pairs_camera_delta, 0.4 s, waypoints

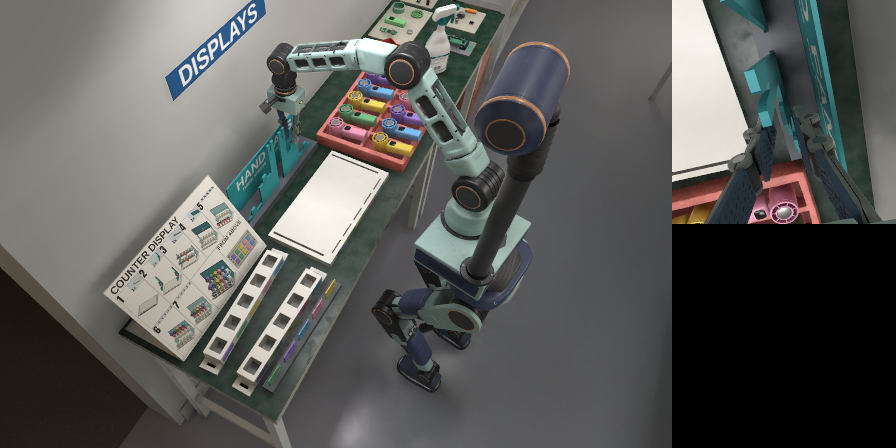R -142 -277 1563, 0 58 81, -89 -38 27, 22. Base. Camera 1266, 0 -59 -81

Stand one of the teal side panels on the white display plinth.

position x=+0 y=+30 z=+41 rotation rx=+0.0 ry=-0.1 rz=+0.1 grip=-1 | base forward=+0 left=+0 turn_left=+0.0
